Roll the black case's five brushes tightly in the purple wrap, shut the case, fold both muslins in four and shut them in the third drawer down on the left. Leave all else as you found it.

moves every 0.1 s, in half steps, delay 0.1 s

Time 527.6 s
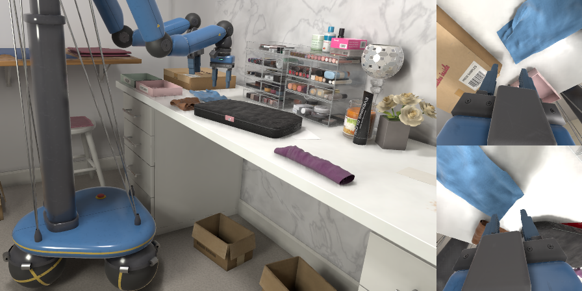C519 R508577664500600500595500470048e449531612 L478571715507600504458507409048e399532690

R497504505500524500500 L510516495501534503500
R497504505500522500500 L512516496501534503497
R497504505500522500500 L510516495501532503500
R497504505500522500500 L510516495501532503497
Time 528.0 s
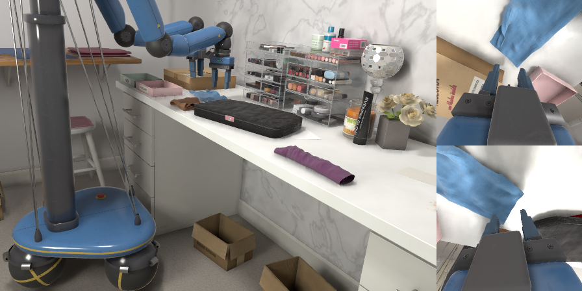C519 R507578665500600500588500453048e449531612 L480575714506600503435506424042e401531690

R498504503500522500500 L512516496501534503500
R496504502500522500500 L512516496501534503497
R495504504500522500500 L510516495501532503500
R497506505500522500500 L510516495502530501497
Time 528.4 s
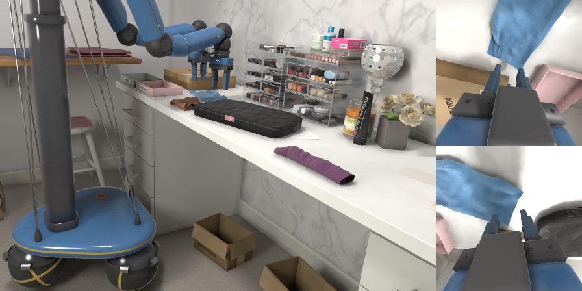C519 R507579666500600500579500439048e448531612 L483579713504600502418504443036e404529690

R496508507501526498500 L509516494500522500500
R495508509501532498500 L509516494500512500497
R495510509500534500500 L509518494500506500500
R495510509500532500500 L509518494500506500497
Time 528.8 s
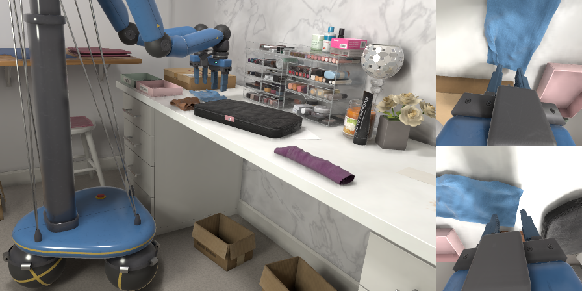C519 R506581667501600500565500424048e448531613 L485583712503600502409504458030e406529690

R493510507500532500500 L508516495500506500500
R493510507500530500500 L508518495500504500497
R497508505500518500500 L505520496
R499506502 L501524498500502500497
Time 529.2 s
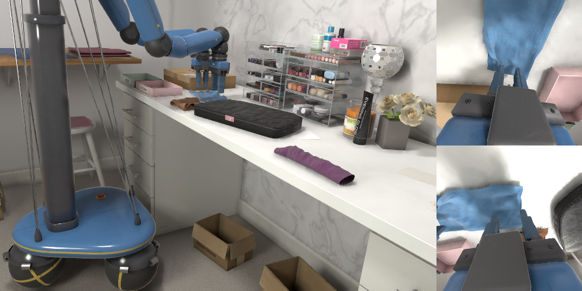C519 R504583669500600500544499410048e448531613 L487587711503600502408503462024e408528690

R500504500 L500526500
R500504500 L500522500500500500497
L500512500
L500504500501500498497
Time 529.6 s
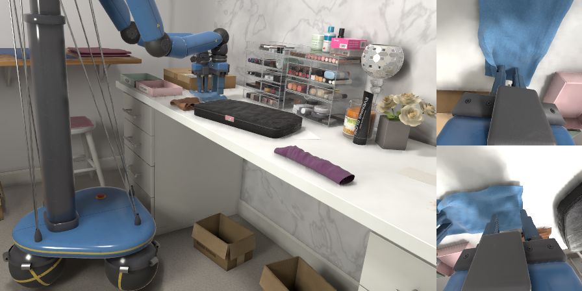C519 R504585669500600500542499409048e448531613 L487592710503600501407503462018e408527690

hold
L498498499500500500497
hold
L500500500500500500497
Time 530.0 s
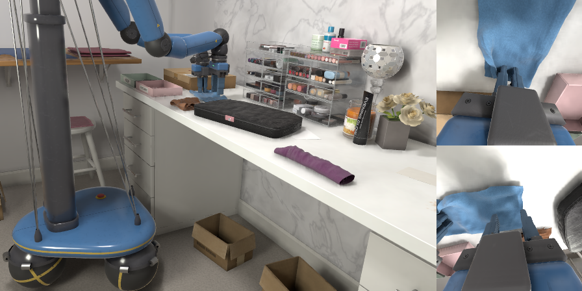C519 R504585669500600500542499409048e448531613 L487593710503600502407504462012e408528690

hold
R499500497 L500500500500500500497
hold
hold
